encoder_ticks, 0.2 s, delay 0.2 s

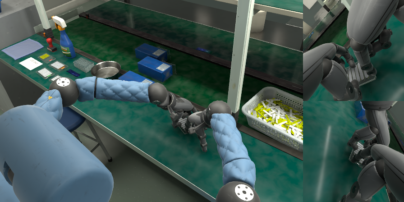R joints 98 -2 -81 43 91 -57 -22, 701 80 21, -1 -2 -100, 45 89 -2, 66, tips 17 -13 122, 28 96 126, 6 44 75, -13 40 66. L joints 109 30 -107 76 70 -47 45, 741 166 12, 1 2 -100, -97 23 0, 16, tips 17 -24 108, 26 -68 110, 6 -44 75, -13 -40 67. Torso joints 171. Camera 95 -333 807, 54 55 -64, 67 -74 -9
3158,2022,1122,2542,3084,1404,1800,66,17,-13,122,28,96,126,6,44,75,-13,40,66,3292,2387,832,2916,2846,1508,2555,16,17,-24,108,26,-68,110,6,-44,75,-13,-40,67,171

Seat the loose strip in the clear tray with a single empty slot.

3184,2083,1126,2642,3075,1371,1854,68,17,-12,122,29,103,125,6,44,75,-13,40,66,3340,2436,833,2975,2873,1478,2544,34,17,-10,113,27,-83,115,6,-44,74,-13,-40,66,173
